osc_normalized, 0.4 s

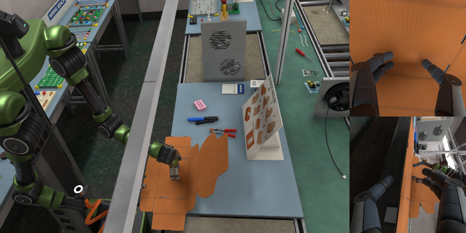R 360 -47 11, 60 79 -13, 2 15 99, 60, tips 0 -39 146, 12 38 147, -12 38 147. L 526 65 26, 7 -2 -100, 0 100 -2, 60, tips 0 39 146, 12 -38 146, -12 -38 146. Base. Camera 751 -873 1342, -14 71 -69, 99 10 -11

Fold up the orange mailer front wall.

[0.036, 0.015, 0.323, -0.097, 0.107, 0.024, 0.05, 0.000, 0.000, 0.000, 0.000, 0.000, 0.000, 0.000, 0.000, 0.000, -0.008, 0.000, -0.055, 0.000, 0.000, 0.000, 0.04, 0.000, 0.000, 0.000, 0.000, 0.000, 0.000, 0.000, 0.000, 0.000, 0.000, 0.000, 0.000]
